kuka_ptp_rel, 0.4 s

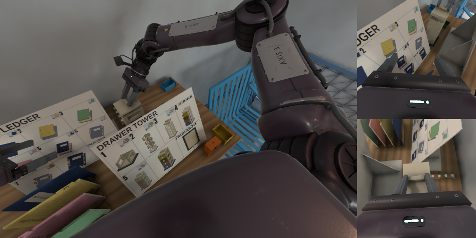R joints 108 28 -122 79 -32 49 -120, 561 -18 225, -15 65 -75, 98 22 -1, 43. L joints 92 101 -97 124 -38 19 -110, 461 282 246, 51 -60 -61, -77 -64 0, 96. Torso joints 751. Base. Camera 119 -31 650, 49 -27 -83, -47 -88 0

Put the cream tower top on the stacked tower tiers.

R: PTP_REL {A1 -1.35, A2 -0.28, A3 -0.31, A4 -0.33, A5 0.73, A6 -0.82, A7 -0.45}
R: GRIP(33.5)
L: PTP_REL {A1 -0.02, A2 0.01, A3 -0.03, A4 -0.10, A5 0.03, A6 0.09, A7 -0.07}
